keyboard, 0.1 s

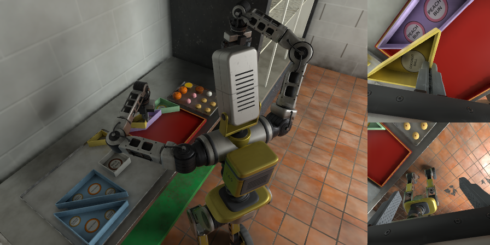R 225 599 1032, 0 100 0, 91 0 41, 110. L -216 927 961, 0 100 -1, 100 0 -3, 3. Base. Camera 1031, -1 70 71, 100 1 0

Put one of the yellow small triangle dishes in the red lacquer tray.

L> d18 f3 w15 q3 x3
